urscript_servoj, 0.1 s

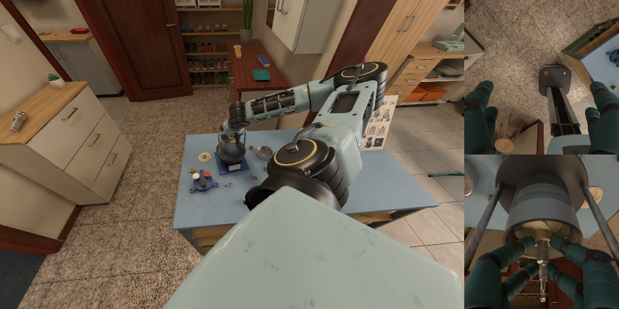R joints 52 104 -77 123 46 -54 -8, 402 -519 200, 42 -37 -83, 66 75 0, 16, tips 18 -15 131, 19 17 131, -19 8 129, -19 -10 129. L joints 153 30 -128 82 -39 101 -51, 440 182 560, 0 0 -100, 0 -100 0, 112, tips 19 66 131, 19 -66 131, -19 -66 131, -19 66 131. Torso joints 800. Base. Head -57 50. Camera 95 -66 696, 35 -54 -77, -83 -55 0
servoj([0.9069, 1.8130, -1.3505, 2.1389, 0.8077, -0.9439, -0.1311]) # right
rq_move(219) # right
set_thumb([0.018, -0.015, 0.131]) # right
set_index([0.019, 0.017, 0.131]) # right
set_middle([-0.019, 0.008, 0.129]) # right
set_ring([-0.019, -0.010, 0.129]) # right
servoj([2.6783, 0.5191, -2.2265, 1.4317, -0.6894, 1.7578, -0.8972]) # left
rq_move(0) # left
set_thumb([0.019, 0.066, 0.131]) # left
set_index([0.019, -0.066, 0.131]) # left
set_middle([-0.019, -0.066, 0.131]) # left
set_ring([-0.019, 0.066, 0.131]) # left
set_torso([0.800])
set_base([0.000, 0.000, 0.0000])
set_head([-0.9881, 0.8697])

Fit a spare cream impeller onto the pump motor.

servoj([0.9061, 1.8110, -1.3510, 2.1371, 0.8057, -0.9430, -0.1297]) # right
rq_move(209) # right
set_thumb([0.018, -0.018, 0.131]) # right
set_index([0.019, 0.020, 0.131]) # right
set_middle([-0.019, 0.011, 0.129]) # right
set_ring([-0.019, -0.012, 0.129]) # right
set_base([0.000, 0.000, -0.0004])
